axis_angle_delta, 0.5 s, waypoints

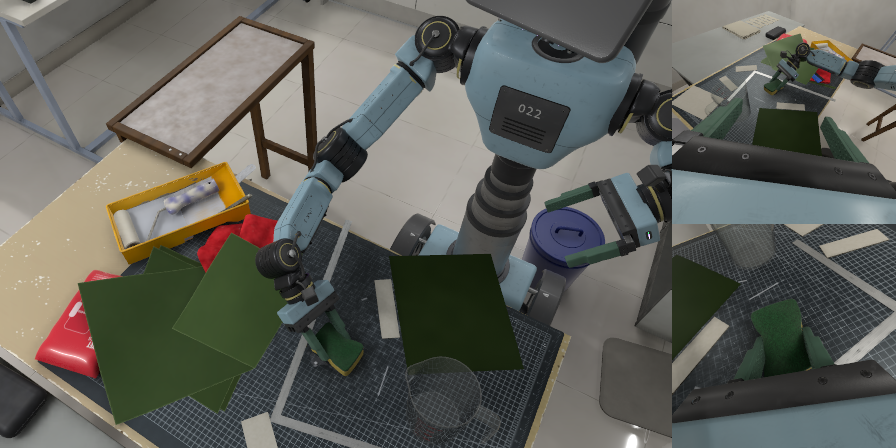R 627 -150 775, 23 73 -64, 96 -26 6, 50. L 388 140 1079, 48 -73 -49, -86 -49 -12, 110. Camera 1006 83 1762, -52 -31 -80, -51 86 0

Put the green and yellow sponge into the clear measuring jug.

right position: 1.7 -0.2 -0.2; rotation: -0.72 0.57 -0.40 0.6; gripper: 4.9
left position: 0.1 0.0 0.1
